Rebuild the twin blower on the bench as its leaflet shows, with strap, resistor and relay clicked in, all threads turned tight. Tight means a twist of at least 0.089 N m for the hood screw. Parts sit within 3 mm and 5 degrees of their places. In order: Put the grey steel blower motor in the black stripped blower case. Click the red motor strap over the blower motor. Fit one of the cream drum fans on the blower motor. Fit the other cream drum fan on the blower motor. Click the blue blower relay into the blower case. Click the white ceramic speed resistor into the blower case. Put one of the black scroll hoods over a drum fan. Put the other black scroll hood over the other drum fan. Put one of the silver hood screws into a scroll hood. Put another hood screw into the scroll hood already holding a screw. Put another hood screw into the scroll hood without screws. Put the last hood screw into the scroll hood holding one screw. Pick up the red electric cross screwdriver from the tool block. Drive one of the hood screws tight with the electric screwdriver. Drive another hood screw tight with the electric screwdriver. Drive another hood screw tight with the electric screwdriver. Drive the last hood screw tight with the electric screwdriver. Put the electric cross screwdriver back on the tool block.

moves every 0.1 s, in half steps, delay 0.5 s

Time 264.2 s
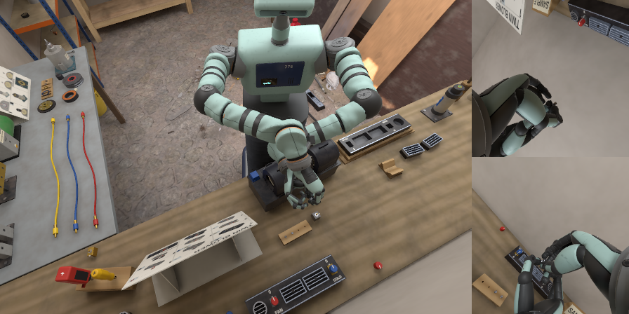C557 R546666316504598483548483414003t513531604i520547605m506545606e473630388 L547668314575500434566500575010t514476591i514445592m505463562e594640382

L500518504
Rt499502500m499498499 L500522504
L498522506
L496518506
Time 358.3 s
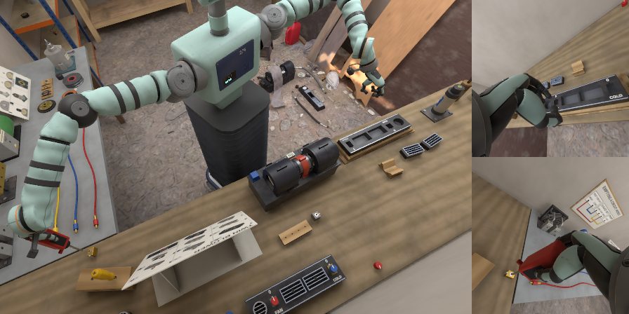C557 R342676303500600500401500511036t514514605i519562606m504563605e392608364 L633686437500600500422500562009t514476591i515445591m505463562e601618523

B493535460
Rt501528492i498482495m500490497 B495523474
B498510489
R490504494
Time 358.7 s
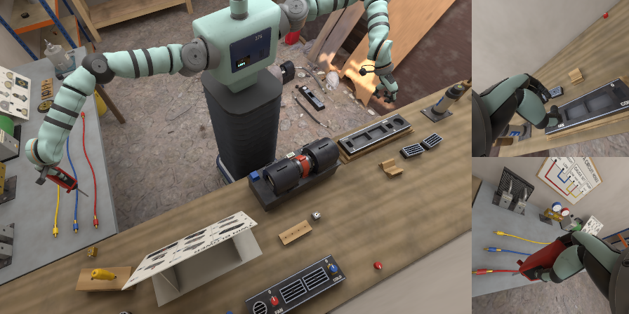C557 R330676362500600499406500533036t514514605i519562606m504563605e392609413 L643687427500600500438500578009t514476591i515445591m505463562e634618514

hold
hold
hold
hold
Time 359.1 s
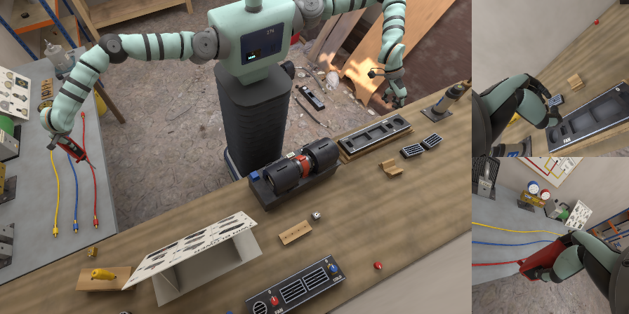C557 R330675384500600499409500541036t514514605i517562605m504563605e395609429 L647687422499600500445500583009t514476591i515445591m505463562e644618510

hold
hold
hold
hold
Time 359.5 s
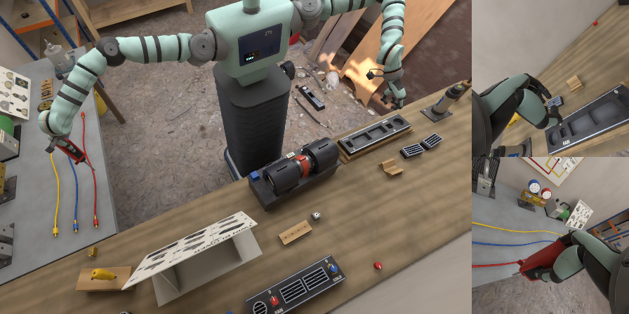C557 R328677382501600500409501541036t513514605i517562605m504563605e395609429 L645686420500600501445500583009t514476591i515445591m505463562e645618510

R520492490500490500500
R542486476500480500500t501527493
R562480466498472500500
R574480457500466500500
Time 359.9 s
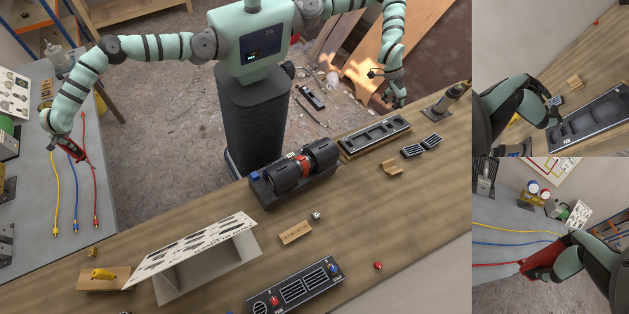C557 R329676383500600500409500541036t513514605i517562605m504563605e395609429 L646687421500600500445500583009t514476591i515445591m505463562e645618510

R578480451500464500500
R578482449500464498500
R576482451500462498500
R576480451498462498500
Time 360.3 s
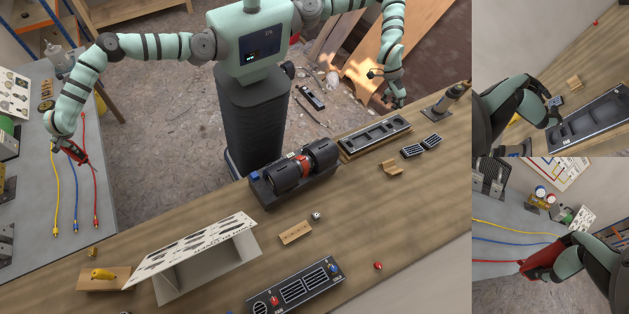C557 R336675377500600500404500528036t513514605i517562605m504563605e395605432 L646687421500600500445500583009t514476591i515445591m505463562e645618510

R578480451498462498500
R578482453500464500500
R578482453500464500500
R578480453498462498500t500528492
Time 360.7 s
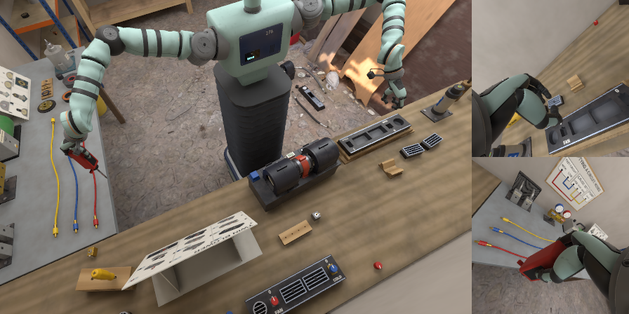C557 R353672366500600500400500501036t513514605i517562605m504563605e395603434 L646687421500600500445499583009t514476591i515445591m505463562e645618510

R576482457498462498500
R576484465500464500500
R576484473500464500500
R576486479500462498500
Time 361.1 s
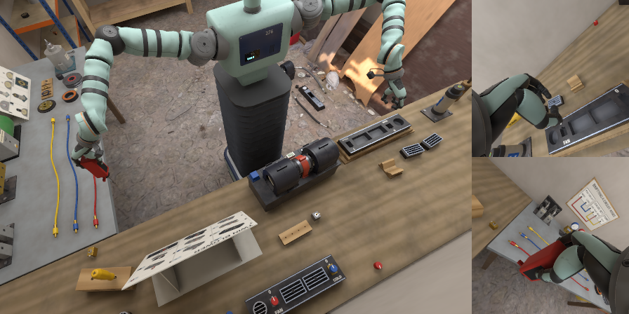C557 R369669354500600500404500473036t513514605i517562605m504563605e396603433 L646687421500600500445500583009t514476591i515445591m505463562e645618510

R576486485500462498500
R576486491498462498500
R574488497500464500500t503527493
R574490501500464500500
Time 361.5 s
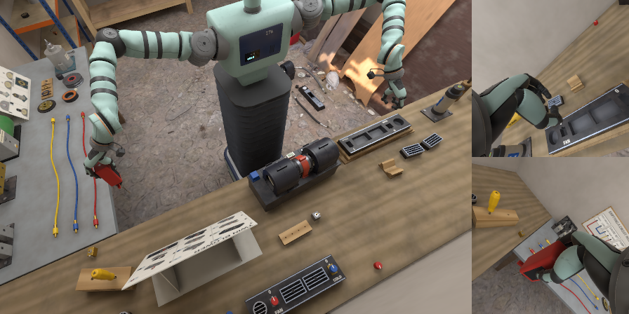C557 R384667346500600500414500450036t511514604i517562605m504563605e396604431 L646687421500600500445500583009t514476591i515445591m505463562e645618510

R574490507500464498500
R572490513500462498500
R572490517500462500500
R574492521500464500500
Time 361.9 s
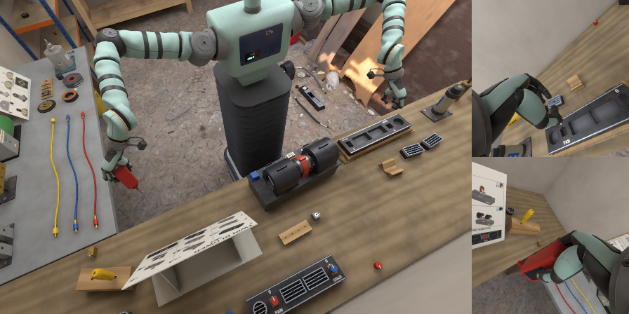C557 R400665343500600500432500427036t511514604i517562605m504563605e396604431 L646687421500600500445500583009t514476591i515445591m505463562e645618510

R574494525500464498500
R574494525500462498500
R572494527500462498500
R572494527500464498500
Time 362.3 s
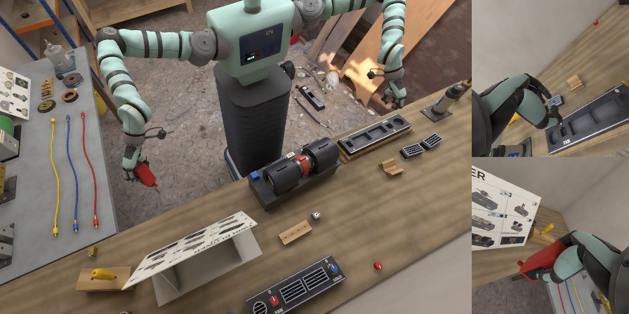C557 R417664344500600500455500411036t512514605i517562605m504563605e396603431 L646687421500600500445500583009t514476591i515445591m505463562e645618510

R574494527500464498500
R574494527500462500500
R572494525500462500500
R572494525502464498500
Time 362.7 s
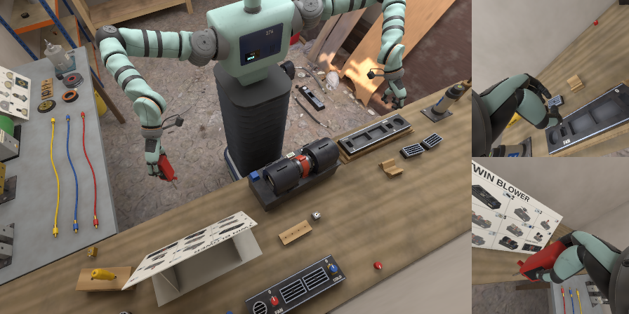C557 R433663348500600500482500402036t512514605i517562605m504563605e396603432 L646687421500600500445500583009t514476591i515445591m505463562e645618510

R574494527502464498500
R574494527500462500500t504527492
R572494527500462500500
R572494525500464498500
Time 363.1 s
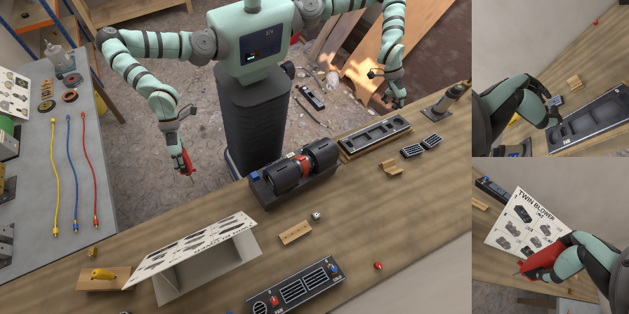C557 R449663354500600499510500401036t512514605i517562605m504563605e396603430 L646687421500600500445500583009t514476591i515445591m505463562e645618510

R574494525500464498500e516516462
R574494527500462498500
R574492527500462500500
R572494527500464500500
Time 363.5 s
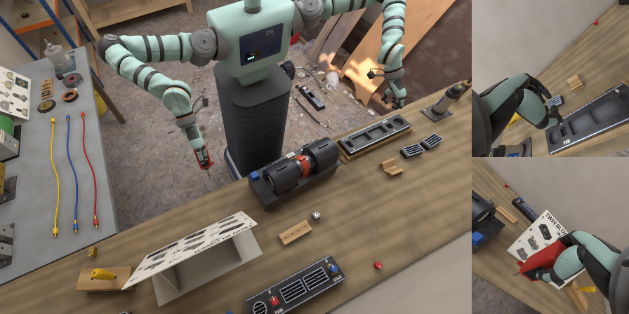C557 R466663359499600500538500407036t512514605i517562605m504563605e398606425 L646687421500600500445500583009t514476591i515445591m505463562e645618510

R572494525500464500500
R572494525500462498500t501527493i501482495
R572494527500462498500
R572494527500464500500
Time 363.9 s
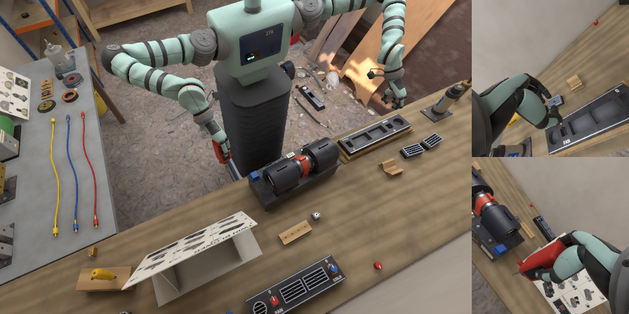C557 R484662365500600500565500424036t513514604i517562605m504563605e402611414 L646687421500600500445500583009t514476591i515445591m505463562e645618510

R570492525500464500500
R566494526500466498500
R550494520500474498500
R532494514500484498500e526504482
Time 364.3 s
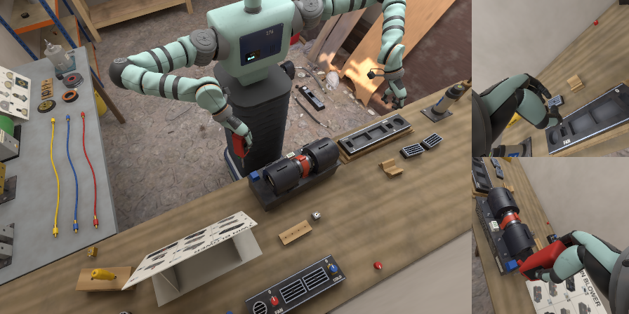C557 R499662369500600500582500442036t513514604i518562605m504563605e408615406 L646687421500600500445500583009t514476591i515445591m505463562e645618510

R514494508500492500500
hold
R498496502
R498496502500500498500
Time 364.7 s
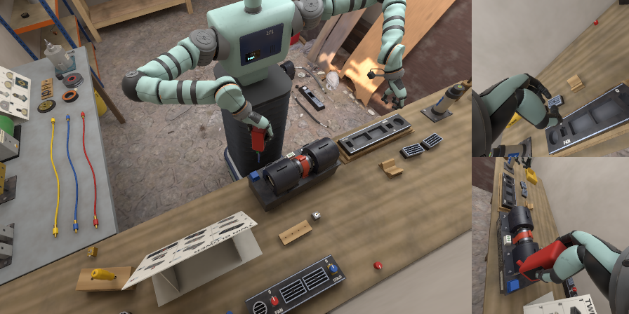C557 R515662374500600500594500467036t512513604i518562605m504563605e420620394 L646687421500600500445499583009t514476591i515445591m505463562e645618510

hold
hold
hold
Rt503528492m500489496
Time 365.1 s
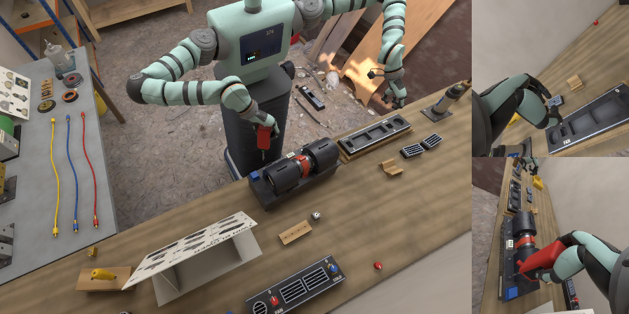C557 R517662375500600500596501471036t512513604i518562605m504563605e422620393 L646687421500600500445500583009t514476591i515445591m505463562e645618510

R496496502
hold
R496494502
hold
hold
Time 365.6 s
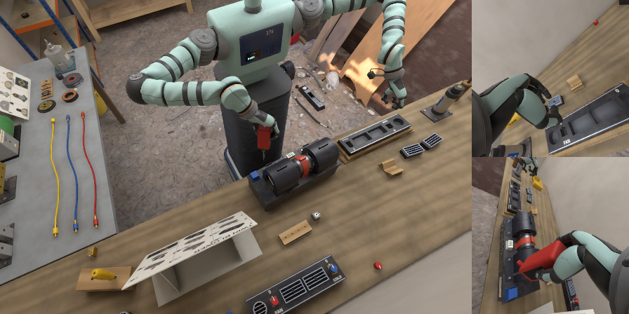C557 R517662375500600500596500471036t512513604i518562605m504563605e422620393 L646687421500600500445499583009t514476591i515445591m505463562e645618510

R502514494
R506530486
R504530488
R502522496
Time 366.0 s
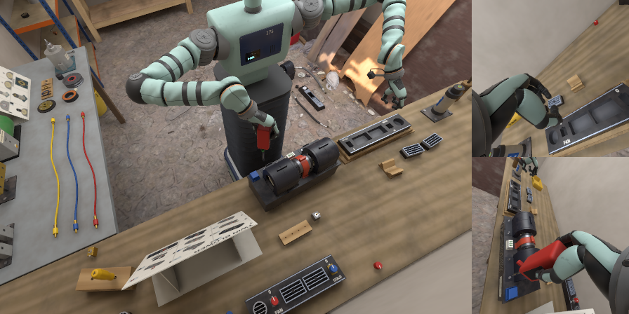C557 R517662375500600500596500471036t513513604i518562605m504562605e422620394 L646687421500600500445500583009t514476591i515445591m505463562e645618510

R498518500
R498514502
R498512502
R498510502
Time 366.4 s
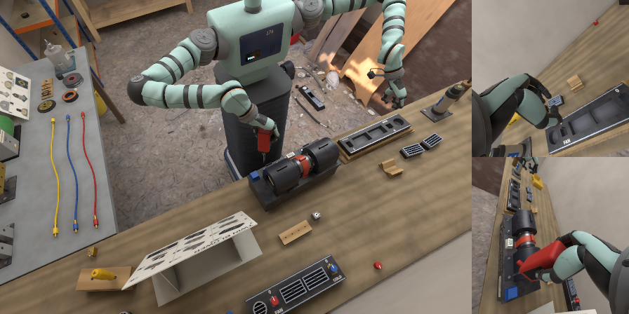C557 R518666373500600501596500471036t513513604i518562605m504562605e423623392 L646687421500600500445500583009t514476591i515445591m505463562e645618510

R498504502t504528492m500490497
hold
hold
hold
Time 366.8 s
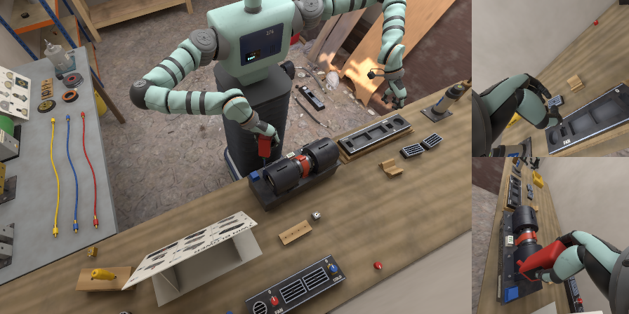C557 R518671372500600500596500471036t513513604i518562605m504562605e423625392 L646687421500600500445500583009t514476591i515445591m505463562e645618510

hold
hold
hold
R500504502500500502500
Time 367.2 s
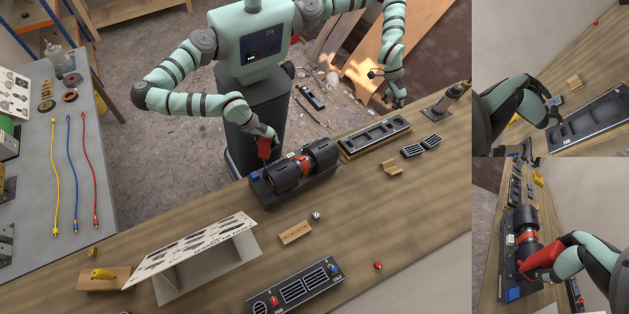C557 R518673372500600500596500471036t514513605i518562605m504562605e423626392 L646687421500600500445499583009t514476591i515445591m505463562e645618510

R500512502
R500512502
R498510502
R498510502
R498512504t501528493i498482495
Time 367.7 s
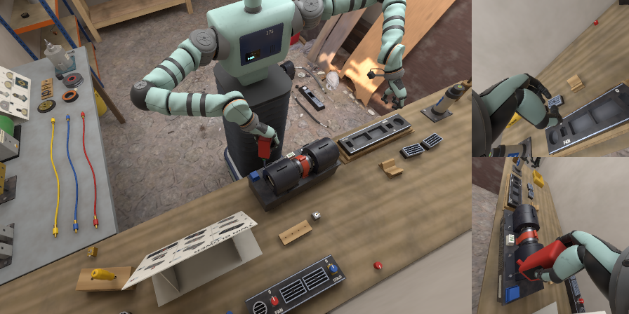C557 R518673372500600500596500471036t514513605i518562605m504562605e423626392 L646687421500600500445500583009t514476591i515445591m505463562e645618510

hold
hold
hold
R496510498
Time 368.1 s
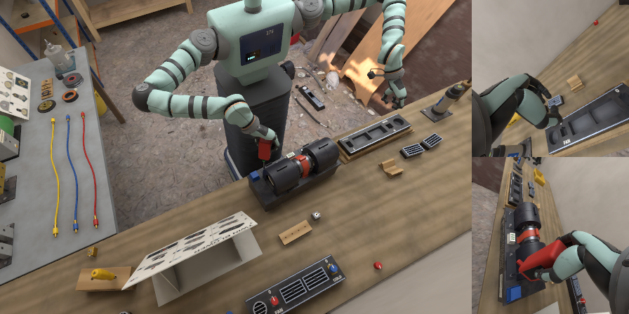C557 R518676372499600500596501471036t514513604i518562605m504562605e424628392 L646687421500600500445500583009t514476591i515445591m505463562e645618510

hold
hold
hold
hold
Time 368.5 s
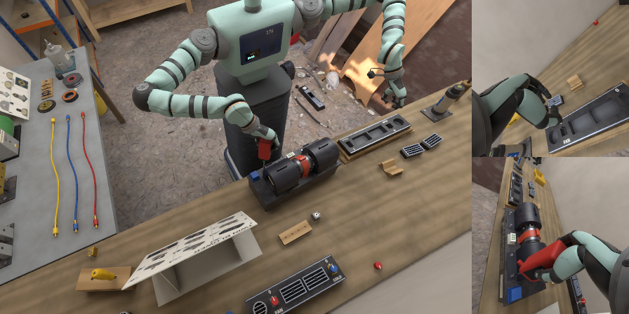C557 R518676372499600500596501471036t513513604i516562605m504562605e424628392 L646687421500600500445500583009t514476591i515445591m505463562e645618510

hold
hold
R498508502
hold
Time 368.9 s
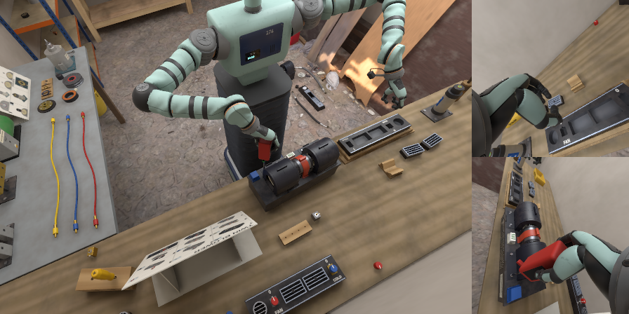C557 R518676372499600500596501471036t513513604i516562605m504562605e424628392 L646687421500600500445500583009t514476591i515445591m505463562e645618510

hold
hold
hold
R496508502
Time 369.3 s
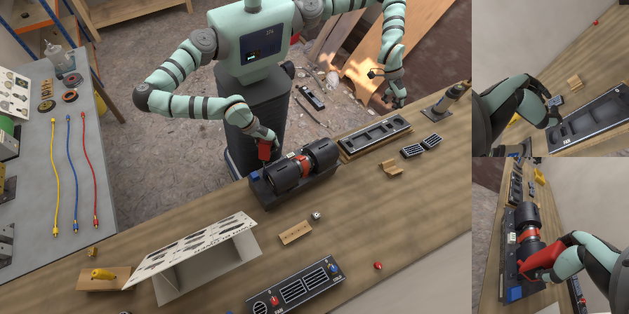C557 R518677372499600500596501471036t513513604i516562605m504562605e424628392 L646687421500600500445500583009t514476591i515445591m505463562e645618510

hold
hold
hold
hold
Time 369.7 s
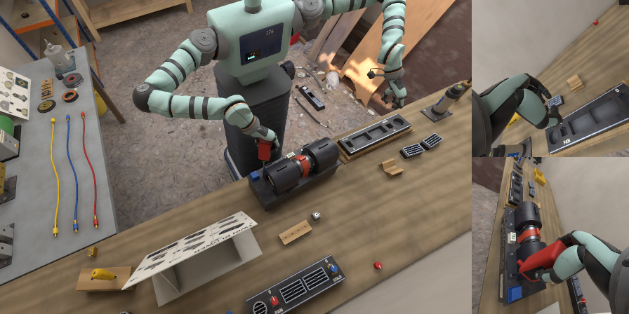C557 R518677372499600500596501471036t513513604i516562605m504562605e424628391 L646687421500600500445500583009t514476591i515445591m505463562e645618510

R498506500t501528492i501483495
hold
R498506502
hold
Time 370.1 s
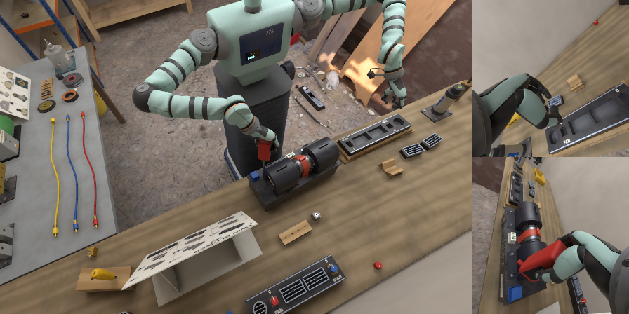C557 R518677372499600500596501471036t513513604i516562605m504562605e424628392 L646687421500600500445500583009t514476591i515445591m505463562e645618510

R498506502
hold
R496506502
Rt504528493i499484496
